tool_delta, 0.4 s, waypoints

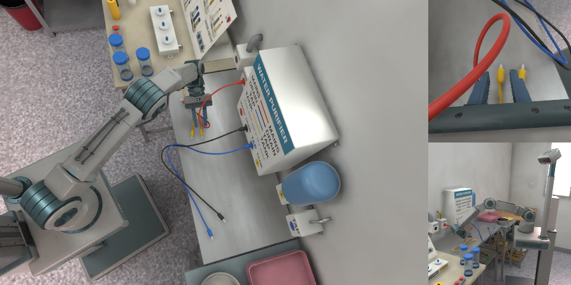R 42 982 428, 17 58 -79, -98 1 -20, 31. Base. Camera 1033, 9 94 33, 99 -10 0

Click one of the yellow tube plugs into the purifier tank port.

R498501512502500498495 B500500500
